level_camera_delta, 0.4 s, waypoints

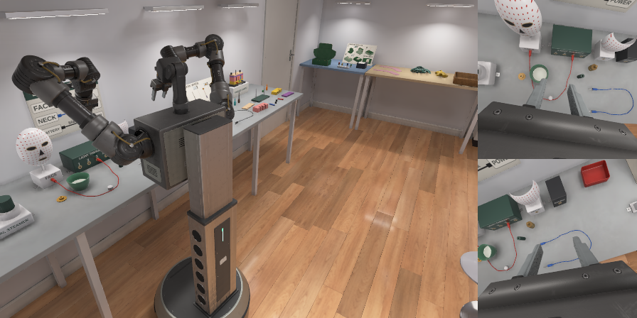R -452 524 1632, -35 88 31, 66 0 75, 60. L -732 526 1312, -36 89 30, 66 1 75, 42. Base. Camera 909, 1 49 87, 100 -1 0

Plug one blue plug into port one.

R500500500 L500500500 B500500374
